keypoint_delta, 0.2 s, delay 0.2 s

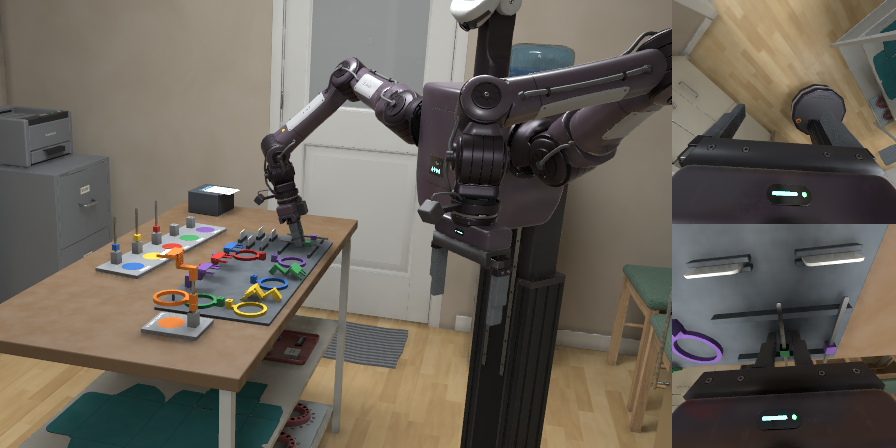R -70 636 1979, 30 95 -7, 22 0 98, 22. L 206 389 974, 0 100 0, -53 0 85, 110. Base. Camera 661, 1 28 96, 100 -5 0

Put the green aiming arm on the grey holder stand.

R500500500505500521495500478 L500500500500500500500500500 B500500500
